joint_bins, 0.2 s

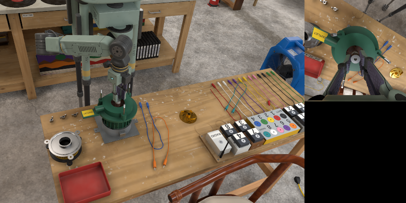R joints 83 102 -61 123 -63 106 -159, 554 -112 195, 0 0 -100, -44 90 0, 23. Torso joints 613. Base. Camera 1357 -430 998, -62 38 -69, 41 90 13

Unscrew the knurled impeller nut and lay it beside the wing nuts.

127 136 135 120 136 132 126 29 128 128 128 128
